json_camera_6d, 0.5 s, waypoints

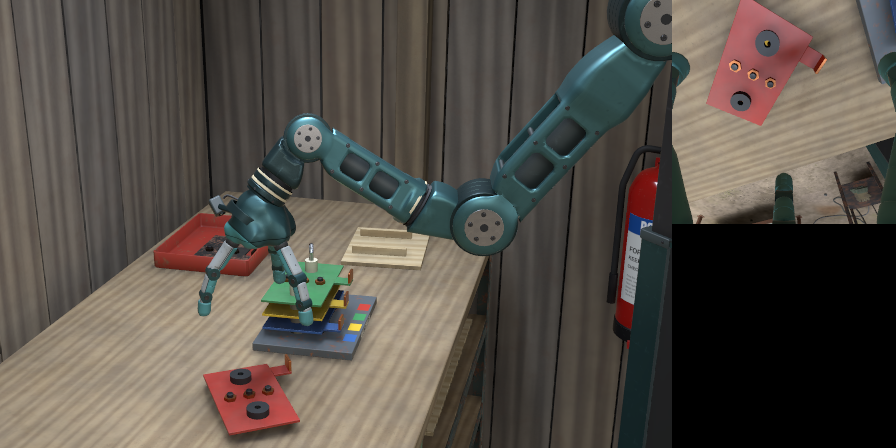R -104 107 1323, 1 94 35, 95 -11 28, 148, tips 0 -84 152, 73 42 152, -73 42 152. Base. Camera 1555, 0 -94 -34
{"arm": {"position": [-0.104, 0.107, 1.323], "rotation": [-0.304, -0.330, 0.894, 0.953, -0.114, 0.282], "gripper": 0.148, "thumb": [0.000, -0.084, 0.152], "index": [0.073, 0.042, 0.152], "middle": [-0.073, 0.042, 0.152]}, "base": [0.000, 0.000, 0.000]}

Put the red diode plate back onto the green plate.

{"arm": {"position": [-0.109, 0.206, 1.344], "rotation": [-0.332, -0.321, 0.887, 0.943, -0.116, 0.312], "gripper": 0.148, "thumb": [0.000, -0.084, 0.152], "index": [0.073, 0.042, 0.152], "middle": [-0.073, 0.042, 0.152]}, "base": [0.000, 0.000, 0.000]}
